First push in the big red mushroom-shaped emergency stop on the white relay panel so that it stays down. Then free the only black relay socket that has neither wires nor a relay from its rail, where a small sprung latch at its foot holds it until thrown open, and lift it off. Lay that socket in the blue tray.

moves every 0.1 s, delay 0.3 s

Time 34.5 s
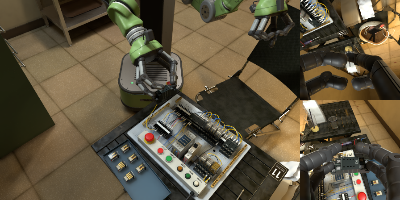C550 R508607352547548426414503448020t518480643i518516643m482535647r482464647e461598473 L602608407522585451595494531000t500500647i518489608m482489608r482511608e568615481

R483483456496505500500
R484486457497504500500
R486489463
R489493471
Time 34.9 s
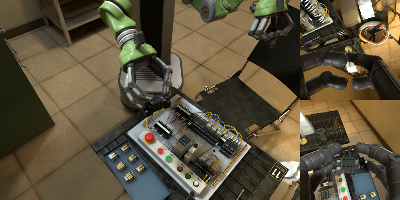C550 R502598333541544420411501455020t518480643i518516643m482535647r482464647e462587460 L602608407522585451595494531000t500500647i518489608m482489608r482511608e568615481

R492496479499501500500
R493497486
R496499494
R498500500
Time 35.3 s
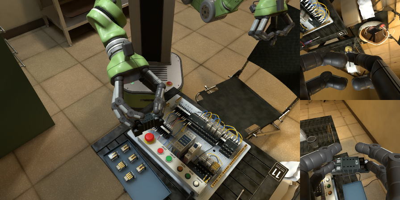C550 R497594318539543418410500457020t518480643i518516643m482535647r482464647e461574447 L602608407522585451595493531000t500500647i518489608m482489608r482511608e568615481

hold
hold
hold
hold
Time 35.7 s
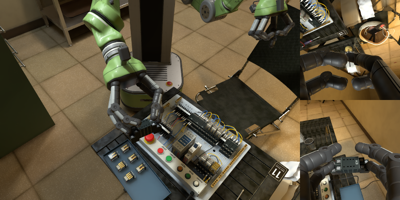C550 R496594314538542418409500458020t518480643i518516643m482535647r482464647e461569443 L602608407521585451595494531000t500500647i518489608m482489608r482511608e568615481

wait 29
R499500503e500511499 L499500501
R499503503 L499503501
R499508502 L499507501
R499509502e500511499 L499510501e500511500
R499514503e500518499 L499514502e500516499
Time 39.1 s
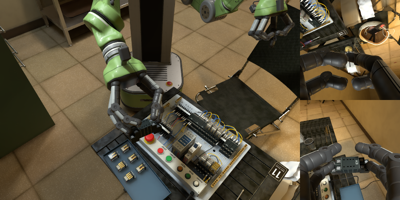C550 R496594315538542418409500458020t518480643i518516643m482535647r482464647e461571443 L602609407522585451595494531000t500500647i518489608m482489608r482511608e568615481

R499519503e500521499 L499519501e501519499
R499520502e500521499 L500521500e500521499
R499524503e500523500 L499524501e500524499
R499527503e500525500 L499527501e500527500
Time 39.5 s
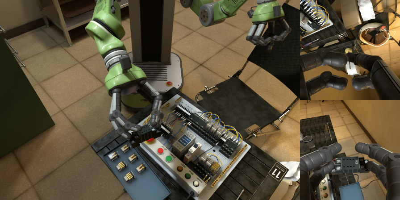C550 R496600315538542418409500458020t518480643i518516643m482535647r482464647e461577443 L602614407521585451595494531000t500500647i518489608m482489608r482511608e568620481

R499525502e500525499 L499525501e500526499
R499523502e500524499 L500523501e501524499
R499520503e500521500 L500520501e501522499
R499518503e500519500 L499518501e501520498
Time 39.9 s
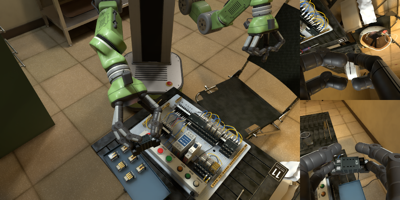C550 R496611315538542418409500458020t518480643i518516643m482535647r482464647e461587443 L602626407521585452595494531000t500500647i518489608m482489608r482511608e568630481

R499519503e500520499 L499518501e500520498
R499519502e500520499 L499519501e500520499
R499521502e500520499 L499520501e500521499
R499519503e500520500 L499520501e500521499
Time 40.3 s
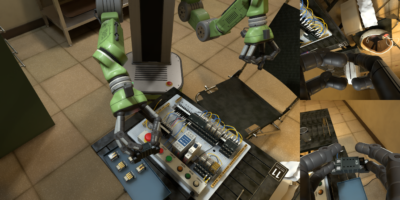C550 R496620315538542418409500458020t518480643i518516643m482535647r482464647e461596443 L602635407521585451595494531000t500500647i518489608m482489608r482511608e568640481

R499518503e500520500 L500519501e500520499
R499518502e500519499 L500518501e501519499
R499519502e500519499 L499518501e500520499
R499519502e500519500 L499518501e500520499
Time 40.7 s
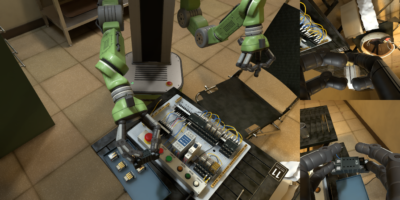C550 R496629315538542418409500458020t518480643i518516643m482535647r482464647e461605443 L602644407521585451595494531000t500500647i518489608m482489608r482511608e568649481

R499518502e500519500 L499518501e500520499
R499518503e500520500 L500519501e500520499
R500518503e500519500 L500519501e500520499
R500519502e500519499 L499518501e500519499
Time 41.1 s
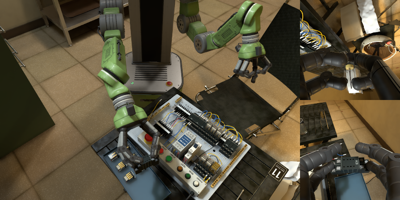C550 R496638314538542418409500458020t518480643i518516643m482535647r482464647e461614443 L602652407522585451595494531000t500500647i518489608m482489608r482511608e568657481

R499518502e500519499 L499518501e500519499
R499516502e500518500 L499516501e501518499
R499516502e500517500 L500516501e501518499
R499517502e500517500 L500517501e500518499
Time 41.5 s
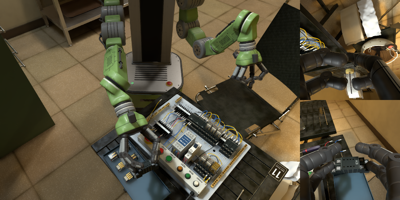C550 R496646315538542418409500458020t518480643i518516643m482535647r482464647e461622443 L602661407521585451595494531000t500500647i518489608m482489608r482511608e568666481

R499517502e500518500 L499517501e500518499
R499517502e500518500 L499517501e500518499
R499516502e500517500 L499516500e500517499
R499515502e500516500 L500516501e500517499
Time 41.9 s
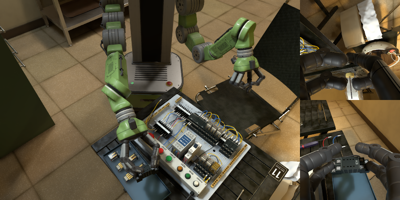C550 R496654315538542418409500458020t518480643i518516643m482535647r482464647e461630443 L602668407521585451595494531000t500500647i518489608m482489608r482511608e568674481

R500515502e500516500 L499515501e501517499
R500516502e500517500 L499516501e500517499
R499516502e500517500 L499516500e500517499
R499515502e500516500 L500516501e501517499
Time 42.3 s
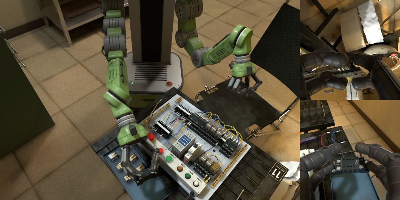C550 R496661315538542418409500458020t518480643i518516643m482535647r482464647e461637443 L602676407522585451595494531000t500500647i518489608m482489608r482511608e568681481

R499516502e500517500 L500516501e501517499
R500516502e500517500 L500516501e500517499
R499516502e500516500 L499515501e500516499
R499514502e500515500 L499514501e500515499
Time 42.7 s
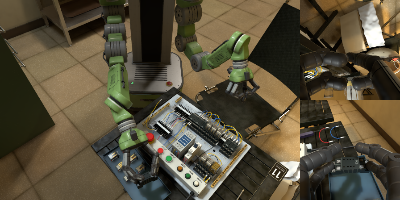C550 R496668315538542418409500458020t518480643i518516643m482535647r482464647e461645443 L602683407521585451595494531000t500500647i518489608m482489608r482511608e568688481

R499513502e500515500 L499513500e500515499
R500512502e500514500 L500512500e501514498
R500509502e501512499 L500509501e502511498
R499504502e500507499 L500504501e501507498
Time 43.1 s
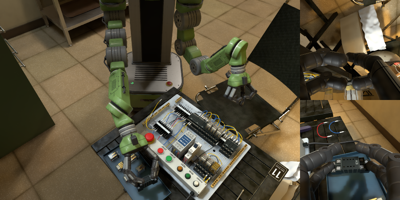C550 R496675315538542418409500458020t518480643i518516643m482535647r482464647e461652443 L602690407521585451595494531000t500500647i518489608m482489608r482511608e568695481

Le500502499
Re500500499 Le500501499
L499500501
hold
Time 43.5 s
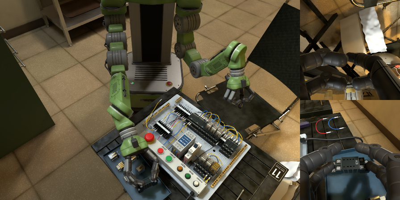C550 R496679315538542418409500458020t518480643i518516643m482535647r482464647e461657443 L602693407521585451595494531000t500500647i518489608m482489608r482511608e568700481

hold
R500505502
R499512502
R499513502
R499509502
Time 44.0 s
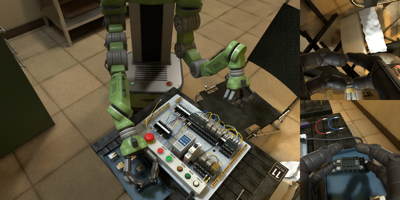C550 R496679315538542418409500458020t518480643i518516643m482535647r482464647e461657443 L602693407521585451595494531000t500500647i518489608m482489608r482511608e568700481

R500506502
R500506502
R499504502
R499503502
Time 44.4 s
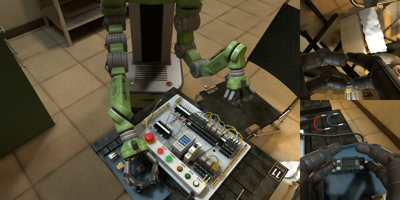C550 R496683315538542418409500458020t518480643i518516643m482535647r482464647e460660443 L602693407521585451595494531000t500500647i518489608m482489608r482511608e568700481

hold
hold
hold
hold
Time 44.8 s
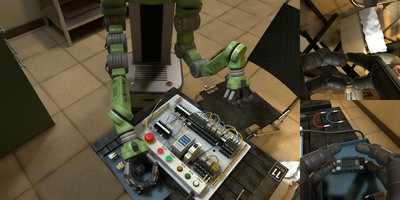C550 R496686315538542418409500458020t518480643i518516643m482535647r482464647e461661443 L602693407521585451595494531000t500500647i518489608m482489608r482511608e568700481

hold
R499499502
R499499503
hold
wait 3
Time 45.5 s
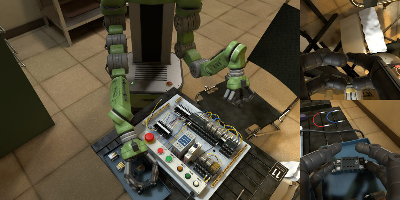C550 R496686315538542418409500458020t518480643i518516643m482535647r482464647e460662443 L602693407521585451595494531000t500500647i518489608m482489608r482511608e568700481

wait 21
R500500501t500499501
Rt500494502i500506502m500485497r500515497
Rt500485503i500518504m500498499r500503499
Rt500480502i500525503m500507499r500494499
Rt500484502i500521502m500508500r500492500
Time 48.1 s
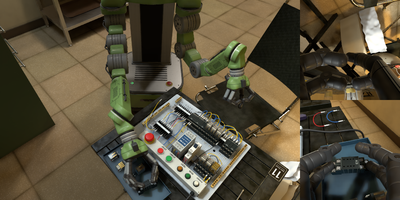C550 R496686315538542418409500458021t518479644i518516643m482535647r482464647e461662443 L602693407521585451595494531000t500500647i518489608m482489608r482511608e568700481

R499499502t500491500m500508500r500492500
Rm500504500r500496500
Rm500501500
hold
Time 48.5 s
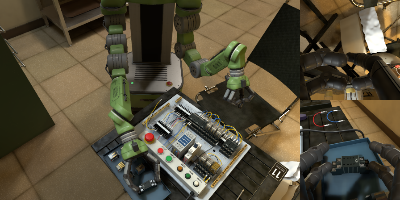C550 R496686315538542418409500458065t518459647i518540647m482541647r482459647e461662443 L602693407521585451595494531000t500500647i518489608m482489608r482511608e568700481

R499494502
R499488502
R499480503
R499473505
R498467509
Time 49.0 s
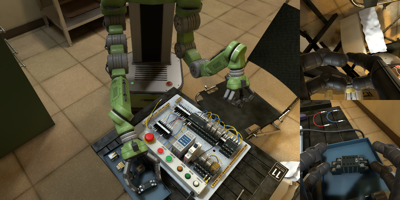C550 R496685315538542418409500458070t518457646i518543647m482543647r482457647e460662443 L602693407521585451595494531000t500500647i518489608m482489608r482511608e568700481

R498464513
R497464518
R496466521
R495474520
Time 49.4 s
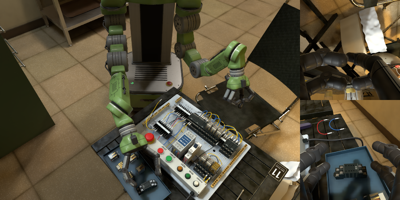C550 R495675317538542418409500458070t518457646i518543647m482543647r482457647e460659444 L602693407521585451595494531000t500500647i518489608m482489608r482511608e568700481

R496480518
R497487515
R498491511
R499496506
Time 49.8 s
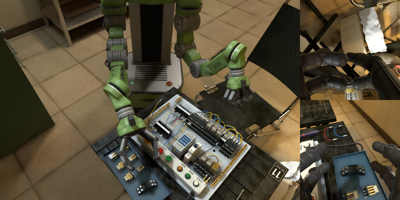C550 R494661325538542418409500458070t518457646i518543647m482543647r482457647e460660448 L602693407521585451595494531000t500500647i518489608m482489608r482511608e568700481

R499498503
hold
hold
hold
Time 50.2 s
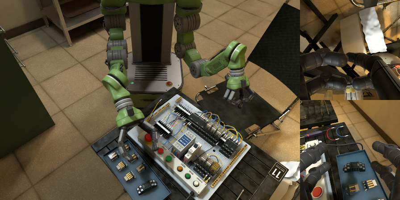C550 R493657329538542418409500458070t518457646i518543647m482543647r482457647e459662451 L602693407521585451595494531000t500500647i518489608m482489608r482511608e568700481

hold
R500499500
R500499499
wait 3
Lt501504501i500499504m500499504r500501504
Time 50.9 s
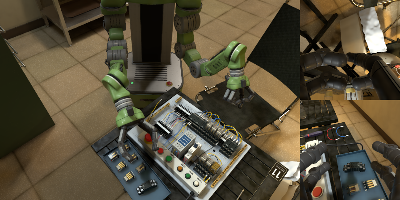C550 R493657329538542418409500458070t518457646i518543647m482543647r482457647e459661451 L602693407522585451595494531000t500500647i518489608m482489608r482511608e568700481

Lt505522506i500490521m500491521r500509521
Lt511547507i500467537m500467537r500533537
Lt513556502i500450533m500451533r500549533
Lt512549495i500449516m500448516r500552516
Lt507529493m500467502r500533502
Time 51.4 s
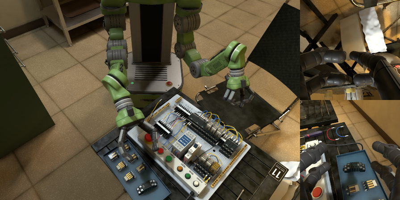C550 R493657329538542418409500458070t518457646i518543647m482543647r482457647e459661451 L602693407522585451595494531013t503513651i518484622m482484622r482516622e568700481

Lt505515494i500485498
Lm500495499r500505499
hold
hold
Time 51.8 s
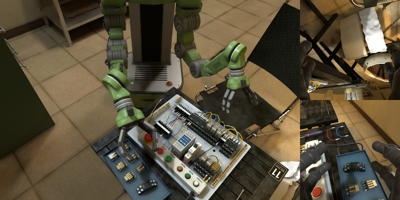C550 R493657329538542418409500458070t518457646i518543647m482543647r482457647e459661451 L602693407522585451595494531125t516570649i518429647m482429647r482571647e568700481

hold
hold
hold
hold
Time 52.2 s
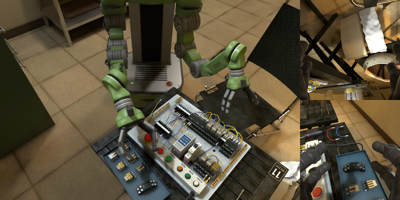C550 R493657329538542418409500458070t518457646i518543647m482543647r482457647e459661451 L602693407521585451595494531126t518574646i518427647m482426647r482574647e568700481

hold
hold
hold
hold
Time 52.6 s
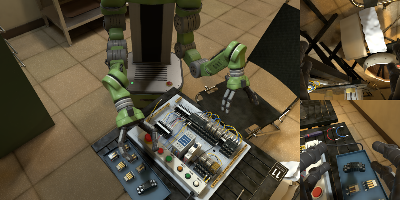C550 R493657329538542418409500458070t518457646i518543647m482543647r482457647e459661451 L602693407521585451595494531126t518574646i518427647m482426647r482574647e568700481

hold
hold
hold
hold
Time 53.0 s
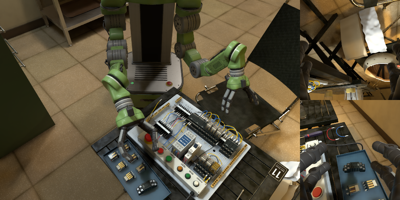C550 R493657329538542418409500458070t518457646i518543647m482543647r482457647e459661451 L602693407521585451595494531126t518574646i518427647m482426647r482574647e568700481

done
